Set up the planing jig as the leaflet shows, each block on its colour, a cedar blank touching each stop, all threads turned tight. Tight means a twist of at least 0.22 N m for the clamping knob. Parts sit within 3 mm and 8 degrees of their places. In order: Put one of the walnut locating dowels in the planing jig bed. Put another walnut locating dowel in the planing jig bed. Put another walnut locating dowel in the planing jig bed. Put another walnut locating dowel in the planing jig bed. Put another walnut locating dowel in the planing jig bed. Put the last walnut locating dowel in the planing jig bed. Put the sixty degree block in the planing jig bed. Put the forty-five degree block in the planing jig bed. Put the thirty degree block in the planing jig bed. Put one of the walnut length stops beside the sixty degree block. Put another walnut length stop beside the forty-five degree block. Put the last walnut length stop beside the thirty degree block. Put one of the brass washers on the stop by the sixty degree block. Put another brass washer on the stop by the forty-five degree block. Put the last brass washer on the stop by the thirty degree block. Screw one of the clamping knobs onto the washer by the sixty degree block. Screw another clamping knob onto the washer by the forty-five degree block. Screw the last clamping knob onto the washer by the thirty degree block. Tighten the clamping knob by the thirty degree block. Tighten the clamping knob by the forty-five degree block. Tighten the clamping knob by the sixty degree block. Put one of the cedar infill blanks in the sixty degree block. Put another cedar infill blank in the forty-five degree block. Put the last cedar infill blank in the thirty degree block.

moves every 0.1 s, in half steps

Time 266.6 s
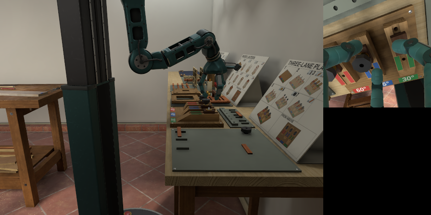C515 R552553490500600500421500439049t500468653i528516653m471516653e476514468

R510498498 B495500499
R512500497 B494500499
R514500496 B492500499
R518498497 B490500499
R521500498 B489500498
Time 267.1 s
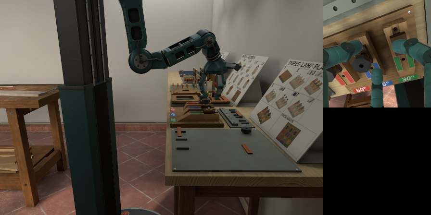C515 R552552489500600500421500439049t500468653i528516653m471516653e476514470

R523500497 B488500498
R525500493 B487500498
R528498494 B485500498
R529498496 B485500497
R529500496500498500500 B484500497
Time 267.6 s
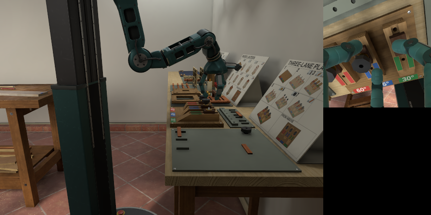C515 R552552489500600500420500440049t500468653i528516653m471516653e475513472

R528500494 B484500498
R529500496 B484500498
R529500496 B485500498
R529498496 B485500498
R529500496499498498500 B485500498
